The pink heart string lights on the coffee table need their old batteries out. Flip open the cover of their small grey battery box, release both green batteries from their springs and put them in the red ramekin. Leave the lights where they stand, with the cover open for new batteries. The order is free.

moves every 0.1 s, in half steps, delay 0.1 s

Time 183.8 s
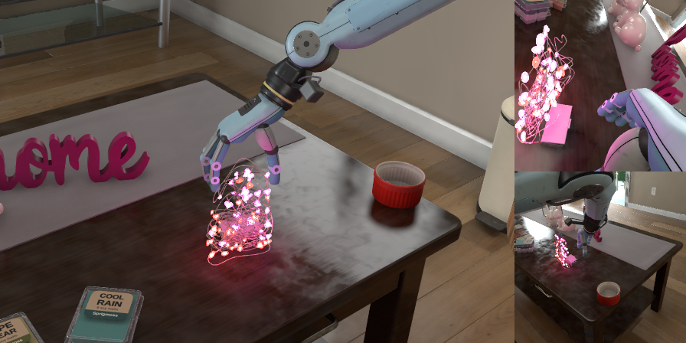C531 R506657497507599488402504480080t515499624i521594625m504595625r488595622l472596607e608554500

R502496498
hold
hold
R499504490504500501500
R497512477508498503500
R491524459513498508500
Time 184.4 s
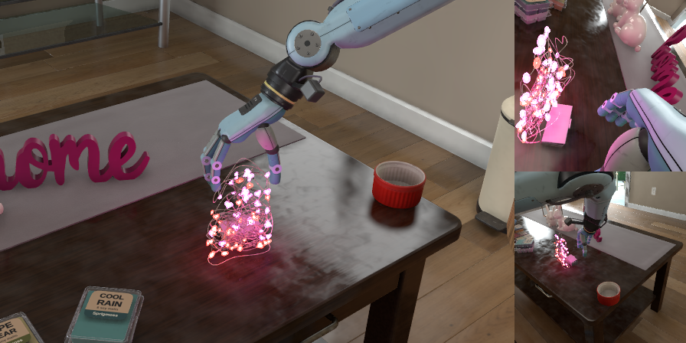C531 R506657496507599489402504480080t515499624i521594625m504595625r488595622l472596607e607553500

R489534446517496510500
R490542440517496510500
R495542447515496508500
R502538458
R506532471
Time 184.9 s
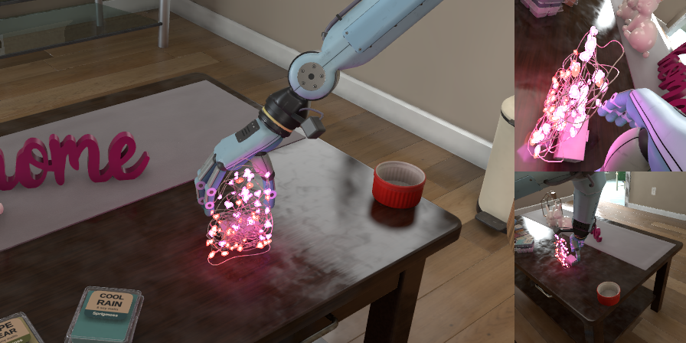C531 R504665487501600499402501478080t515499624i521594625m504595625r488595622l472596607e594544497

R506528483502500502500
R505524491
R503520496
R500516498
hold
